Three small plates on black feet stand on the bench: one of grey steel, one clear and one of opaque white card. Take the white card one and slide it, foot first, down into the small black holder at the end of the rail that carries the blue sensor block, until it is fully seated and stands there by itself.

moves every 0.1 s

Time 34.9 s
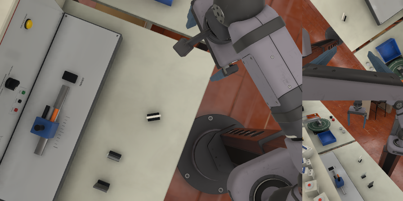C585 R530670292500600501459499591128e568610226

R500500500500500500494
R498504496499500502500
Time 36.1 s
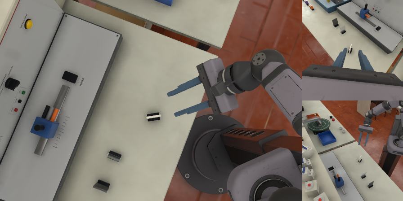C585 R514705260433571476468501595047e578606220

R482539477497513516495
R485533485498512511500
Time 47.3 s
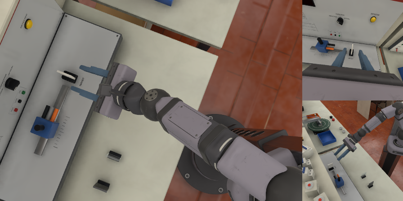C585 R449698279425560529536499593050e553613220

hold
hold
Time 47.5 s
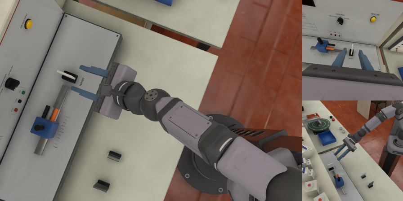C585 R449698279425560529536499593050e553613220

hold
hold
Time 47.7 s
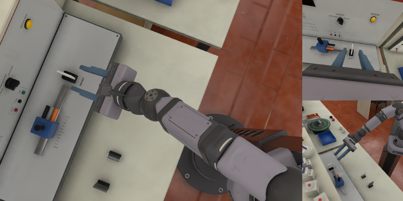C585 R449698279425560529536499593050e553613220

hold
hold
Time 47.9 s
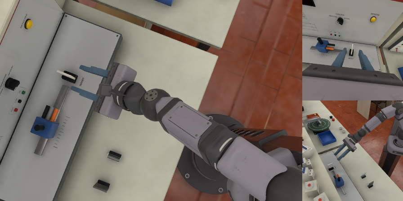C585 R449698279425560529536499593050e553613220

done
